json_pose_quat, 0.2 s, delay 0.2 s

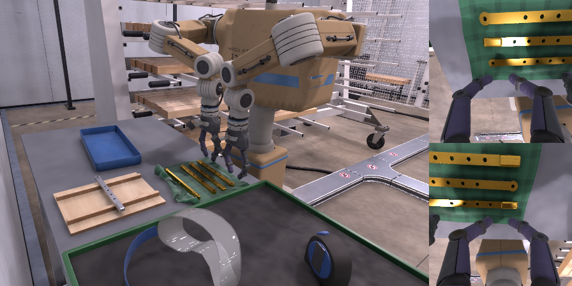R 256 -18 37, -4 1 -100, -16 -99 0, 27, tips 0 -22 146, 0 21 146. L 279 125 37, -4 1 -100, -15 -99 0, 28, tips 0 23 146, 0 -22 146. Base. Camera 904 653 459, -66 -66 -37, -72 69 5
{"right": {"position": [0.256, -0.018, 0.037], "rotation": [0.003, -0.997, 0.078, 0.022], "gripper": 0.027, "thumb": [0.000, -0.022, 0.146], "index": [0.000, 0.021, 0.146]}, "left": {"position": [0.279, 0.125, 0.037], "rotation": [0.001, -0.997, 0.076, 0.021], "gripper": 0.028, "thumb": [0.000, 0.023, 0.146], "index": [0.000, -0.022, 0.146]}, "base": [0.000, 0.000, 0.000]}

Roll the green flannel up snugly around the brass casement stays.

{"right": {"position": [0.253, -0.017, 0.038], "rotation": [0.003, -0.997, 0.078, 0.025], "gripper": 0.028, "index": [0.000, 0.022, 0.146]}, "left": {"position": [0.277, 0.128, 0.037], "rotation": [0.002, -0.997, 0.076, 0.025]}, "base": [0.000, 0.000, -0.001]}
